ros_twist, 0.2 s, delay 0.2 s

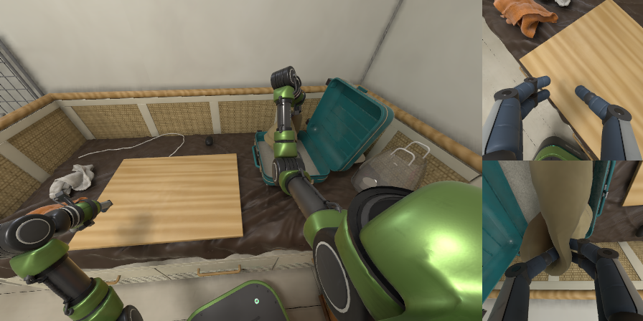R 683 -547 321, 34 -18 -92, 33 94 -6, 3, tips 0 -9 142, 12 10 144, -12 11 145. L 559 320 200, 52 25 -82, 43 -90 0, 38, tips 0 28 145, 12 -27 147, -12 -27 146. Base. Head -24 44. Camera 109 -34 725, 65 -29 -70, -41 -91 0

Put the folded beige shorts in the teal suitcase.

right_twist: {linear: {x: 0.002, y: 0.001, z: -0.001}, angular: {x: 0.02, y: 0.00, z: 0.00}}
right_gripper: {position: 0.000}
right_thumb: {thumb_x: 0.000, thumb_y: 0.000, thumb_z: 0.000}
right_index: {index_x: 0.000, index_y: 0.000, index_z: 0.000}
right_middle: {middle_x: 0.000, middle_y: 0.000, middle_z: 0.000}
left_twist: {linear: {x: 0.000, y: 0.000, z: 0.000}, angular: {x: 0.00, y: 0.00, z: 0.00}}
left_gripper: {position: 0.037}
left_thumb: {thumb_x: 0.000, thumb_y: 0.000, thumb_z: 0.000}
left_index: {index_x: 0.000, index_y: 0.000, index_z: 0.000}
left_middle: {middle_x: 0.000, middle_y: 0.000, middle_z: 0.000}
cmd_vel: {linear: {x: 0.000, y: 0.000}, angular: {z: 0.00}}
head: {pan: 0.00, tilt: 0.00}
